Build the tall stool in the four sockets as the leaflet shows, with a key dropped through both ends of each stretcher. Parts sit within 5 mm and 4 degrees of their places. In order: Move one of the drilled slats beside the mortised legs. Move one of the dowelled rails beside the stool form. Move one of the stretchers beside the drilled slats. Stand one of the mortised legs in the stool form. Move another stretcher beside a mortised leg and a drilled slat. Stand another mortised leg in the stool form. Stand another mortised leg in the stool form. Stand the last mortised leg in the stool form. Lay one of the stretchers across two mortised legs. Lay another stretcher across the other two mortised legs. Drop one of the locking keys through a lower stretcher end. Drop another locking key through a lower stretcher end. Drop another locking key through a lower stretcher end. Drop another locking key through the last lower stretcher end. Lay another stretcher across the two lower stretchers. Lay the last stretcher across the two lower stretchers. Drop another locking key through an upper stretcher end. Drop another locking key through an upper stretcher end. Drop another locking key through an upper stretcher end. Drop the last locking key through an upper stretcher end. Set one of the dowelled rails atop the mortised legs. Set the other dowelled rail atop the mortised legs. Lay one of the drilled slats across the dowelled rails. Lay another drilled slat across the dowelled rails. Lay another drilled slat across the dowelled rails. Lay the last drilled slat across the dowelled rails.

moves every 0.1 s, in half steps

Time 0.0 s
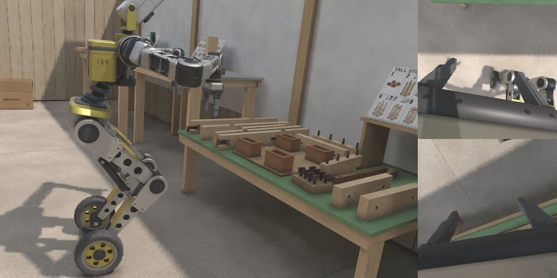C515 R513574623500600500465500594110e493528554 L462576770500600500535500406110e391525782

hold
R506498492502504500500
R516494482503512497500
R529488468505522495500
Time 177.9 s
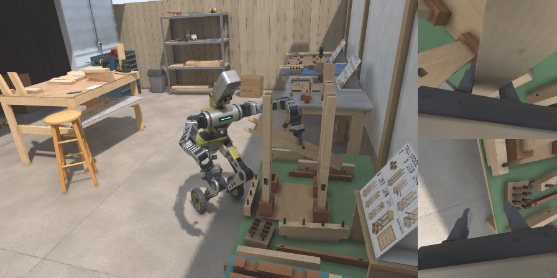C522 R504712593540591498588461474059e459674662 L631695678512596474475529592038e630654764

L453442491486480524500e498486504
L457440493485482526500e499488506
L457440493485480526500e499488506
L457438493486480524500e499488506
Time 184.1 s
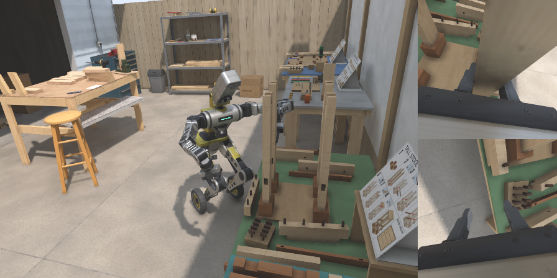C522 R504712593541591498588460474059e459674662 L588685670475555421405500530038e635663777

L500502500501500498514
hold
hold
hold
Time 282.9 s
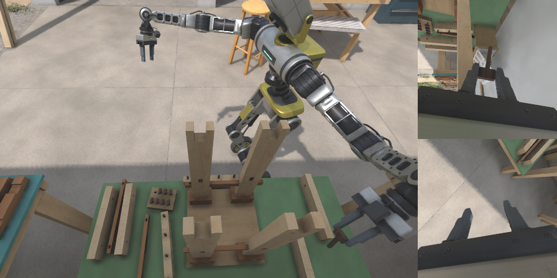C555 R420668499490591461457460419059e496631530 L588641272440574469520477405031e642643343

L532602507532500507500e507530513
L528602509534500506500
L523604509535500505500
L521602510534500503500
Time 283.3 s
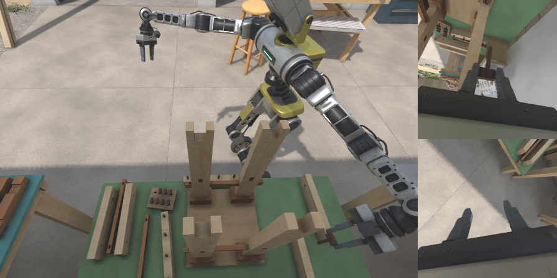C555 R420668499490591461457460419059e496631530 L594663273436576489521503402031e643647345

L515584510527500502500
L508562509520502500500
L503534506511502500500
hold
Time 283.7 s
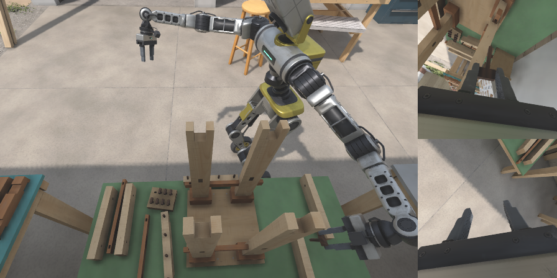C555 R420668499490591461457460419059e496631530 L596677275435576501520519404031e641648345

hold
hold
hold
R500508500e500506500 L500506500e497510500
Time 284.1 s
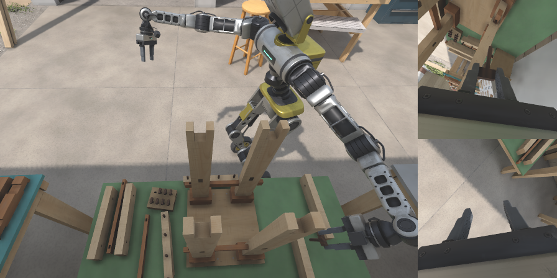C555 R420668499490591461457460419059e496631530 L596677275435576501520519404031e641648345

R500520500e500518500 L500518500e497522500
R500532500e500532500 L500532500e500534500
R500542500e500542500 L501544499e501542501
R500550500e501548501 L500552500e501546501
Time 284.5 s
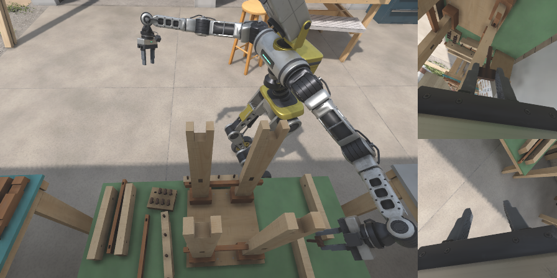C555 R420675498490591461457460419059e496637530 L596684275435576501520519404031e641655345

R500554500e501550501 L500552500e501546501
R500548500e500546500 L500546500e500546500
R499544501e500544500 L500546500e500546500
R500546500e500546500 L500546500e500546500
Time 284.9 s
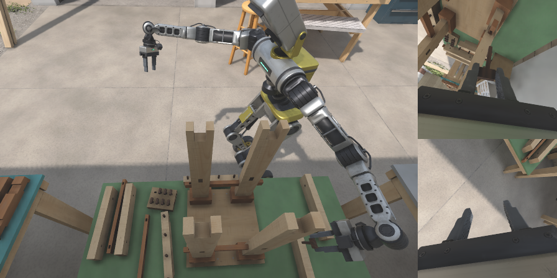C555 R420686499490591461457460419059e496647530 L596695275435576501520519404031e641665345

R500546500e500546500 L500544500e500546500
R500544500e500546500 L500544500e500546500
R500544500e500544500 L500544500e500544500
R500544500e500544500 L500544500e500542500
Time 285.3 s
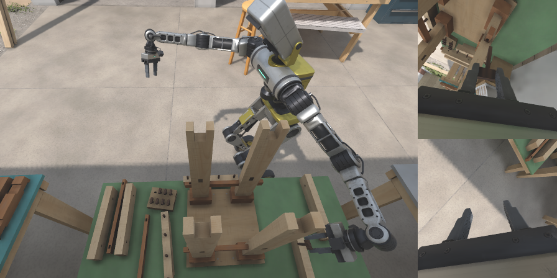C555 R420696499490591461457460419059e496657530 L596704275435576501520519404031e641675345

R500542500e500542500 L500542500e500542500
R500542500e500542500 L500542500e500544500
R500536500e499540499 L500538500e500542500
R500526500e499532499 L500526500e499536499
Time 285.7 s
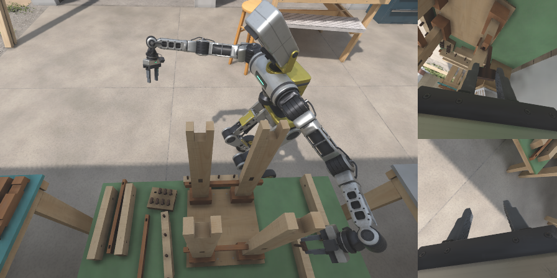C555 R420705499490591461457460419059e496666530 L596713275435576501520519404031e641684345

R500512500e499516499 L500512500
hold
hold
hold
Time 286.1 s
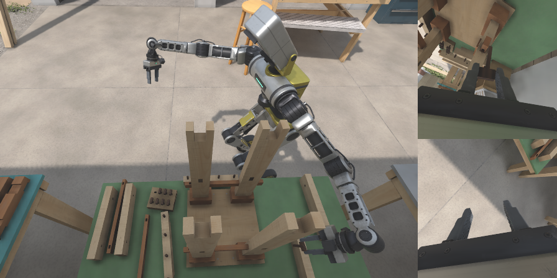C555 R420706499490591461457460419059e496668530 L596715275435576501520519404031e641687345

hold
L484506504494504497500
L463510508489510494500
L445516512483516491500
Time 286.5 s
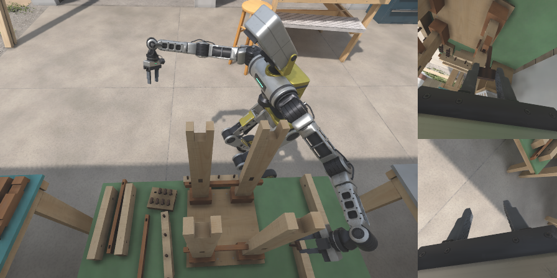C555 R420706499490591461457460419059e496668530 L591716276438578500516513402031e641687345

L435518514480520488500
L440516514482518490500
L453512509487514493500
L463516505493508496500
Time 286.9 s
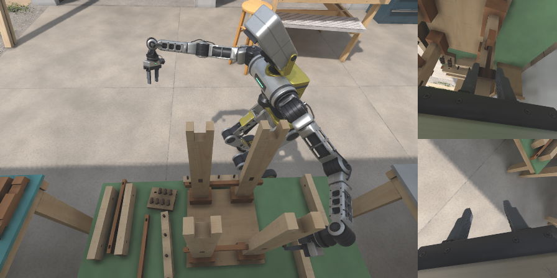C555 R420706499490591461457460419059e496668530 L580720278443582498505501400031e640687345

L467516501497502500500
L476514498
L484510498
L492506500
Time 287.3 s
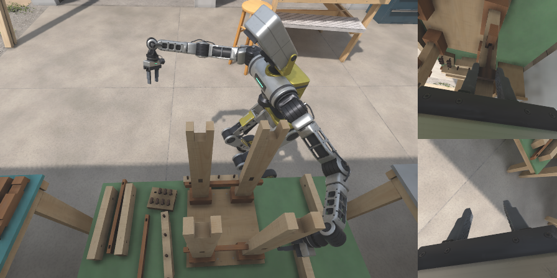C555 R420706499490591461457460419059e496668530 L575722278443582497504500400031e639687343

hold
hold
hold
L500504500
L497510500
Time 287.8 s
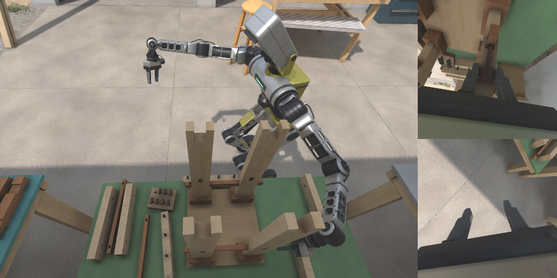C555 R420706499490591461457460419059e496668530 L574723279443582497504500400031e639687343

L497512500
L499512501
L500512500
L500512500
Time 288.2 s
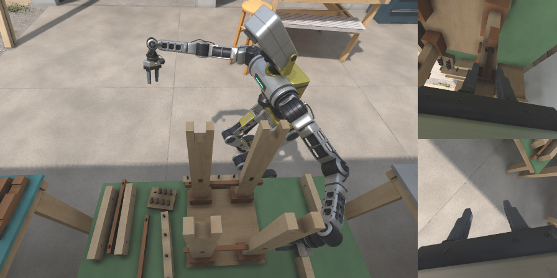C555 R420706499490591461457460419059e496668530 L574726279443582497504500400031e639688344

hold
hold
hold
L500518500e497510503
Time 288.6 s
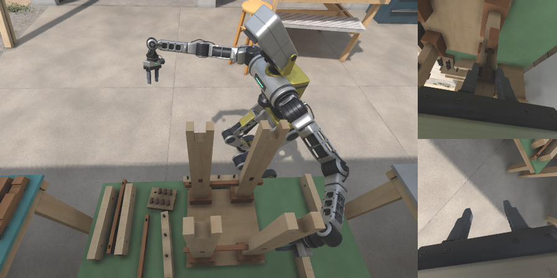C555 R420706499490591461457460419059e496668530 L574727279443582497504500400031e639688344

L500536500e496516504
L503542500
L503538500
L503530500
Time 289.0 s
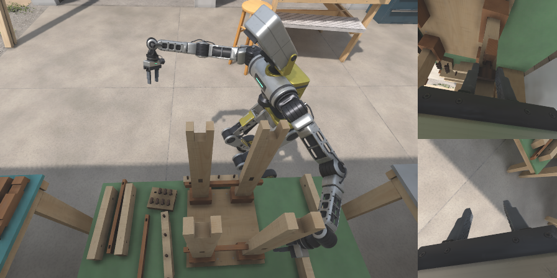C555 R420706499490591461457460419059e496668530 L574735279443582497504500400031e638691344

L500522500
L500516500
L500510500
L500506500
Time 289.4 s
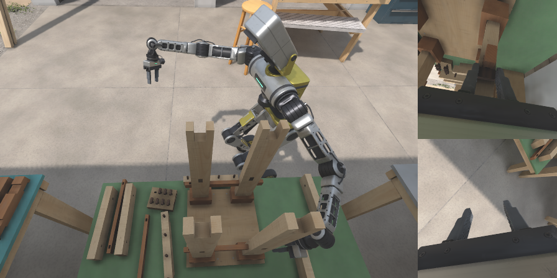C555 R420706499490591461457460419059e496668530 L574738279443582497504500400031e638692345

hold
hold
L500502500499500499510
L500502500499500499508
L500500500500500500500
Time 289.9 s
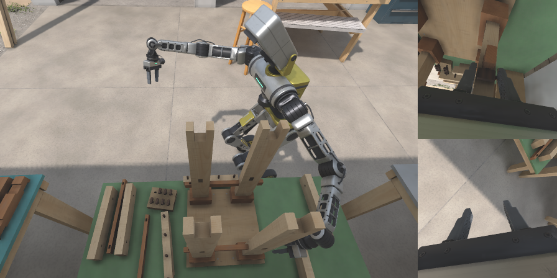C555 R420706499490591461457460419059e496668530 L574738279443582497504499400039e638692345

L500500500
L503494500
L508486500
L518474502
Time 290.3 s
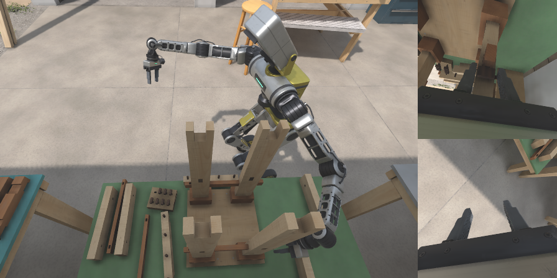C555 R420706499490591461457460419059e496668530 L576736279443582497504500400039e638691345

L527464502
L523468500
L511486500
hold
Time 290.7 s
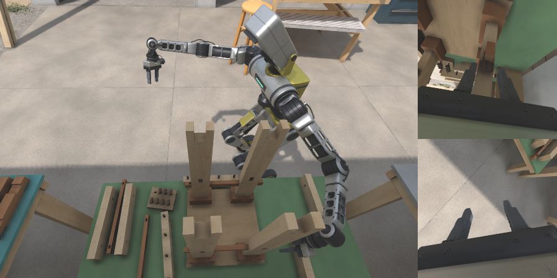C555 R420706499490591461457460419059e496668530 L579731279443582497504499400039e641690346

L500500500
hold
L503494506499504501500
L508484517493510504500
L514472528484516507500
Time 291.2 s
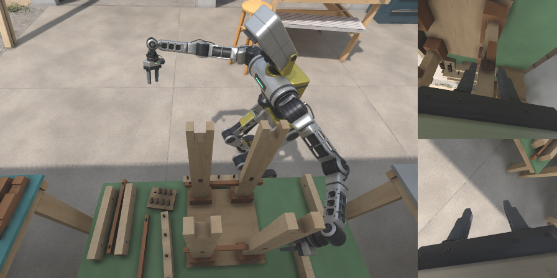C555 R420706499490591461457460419059e496668530 L580730280442581497501497400039e642691347

L521462538479520510500e534526540
L525456543477524511500e532528544
L524454541476526512500
L521452541476526512500
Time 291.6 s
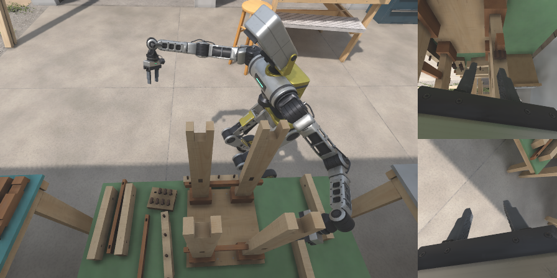C555 R420706499490591461457460419059e496668530 L585720289435576494485480403039e649696356

L518452541477526511500
L517450537476526512500
L514450534474524511500
L512448533474524511500e505516520
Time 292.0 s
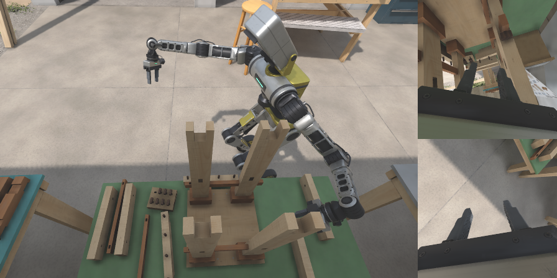C555 R420706499490591461457460419059e496668530 L589710297428569493471460413039e653699363

L508446528474524511500
L504446524474524511500
L501444521474524511500
L498442516474524511500
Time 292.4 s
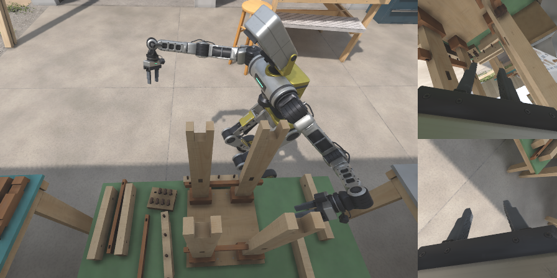C555 R420706499490591461457460419059e496668530 L590698303421561493460442429039e654700365

L493440513474524511500
L489438508474524511500e485498479
L486438506474524511500
L480436503474524511500
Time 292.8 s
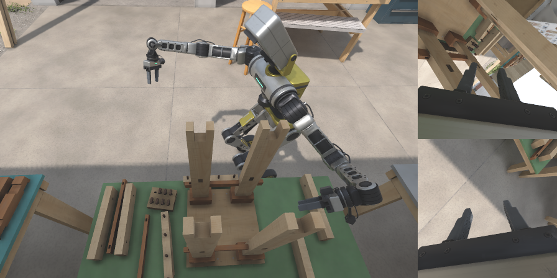C555 R420706499490591461457460419059e496668530 L588684305416554497455426450039e651699361

L476434498473522510500
L470432495472522511500
L468430495472522511500e471478459
L463430494473522512500
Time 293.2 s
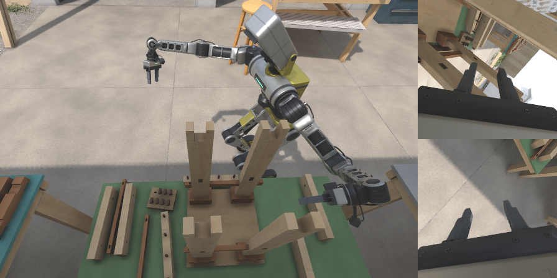C555 R420706499490591461457460419059e496668530 L582670304412547501454415474039e647694353

L459430493473522512500
L453428492472522511500
L449426494472520511500
L445426495472520511500
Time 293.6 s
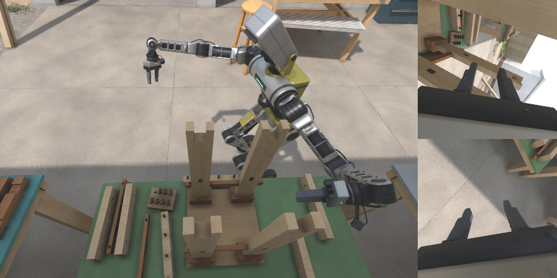C555 R420706499490591461457460419059e496668530 L572654303409540507460408500039e640686344

L443426497472520511500
L441426502472520511500
L438428508472520511500
L435428514472520511500
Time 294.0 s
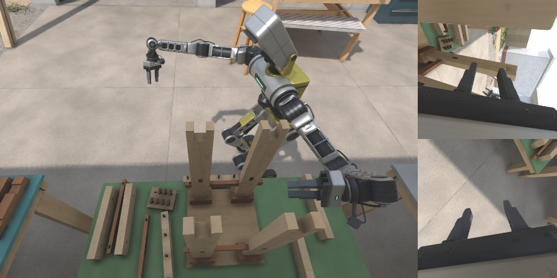C555 R420706499490591461457460419059e496668530 L561640303407536512468408522039e632674336

L432428519472520511500
L430432529472520511500
L430434540470520512500
L433438552469518511500
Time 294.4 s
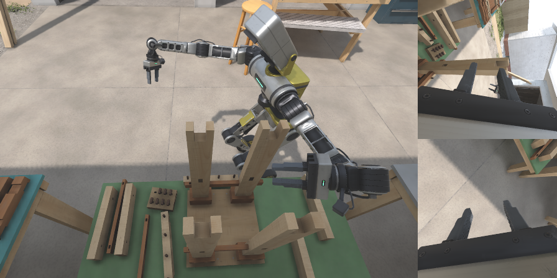C555 R420706499490591461457460419059e496668530 L544623309407531521482415549039e623663332

L434440562470516510500
L437446570472516508500
L441454577472516508500
L445462584473514507500
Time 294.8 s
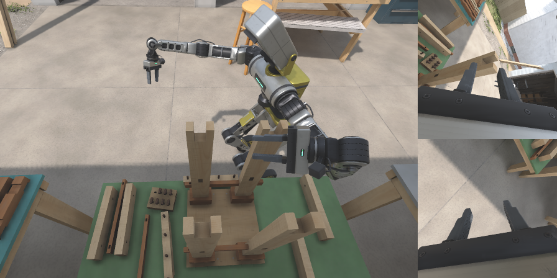C555 R420706499490591461457460419059e496668530 L531612324408531525494427568039e616654331

L450468589474514505500e480464503
L455472594474512505500e477466503
L461476597474510505500e475470503
L461486600476510504500e476468504
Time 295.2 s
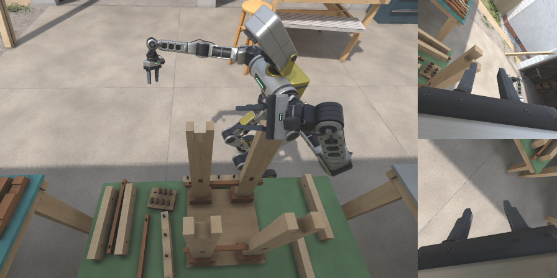C555 R420706499490591461457460419059e496668530 L520606344410533527503442581039e610647331

L465488601477510503500
L471492602476508501500
L471498602476508498500
L474502604476508498500
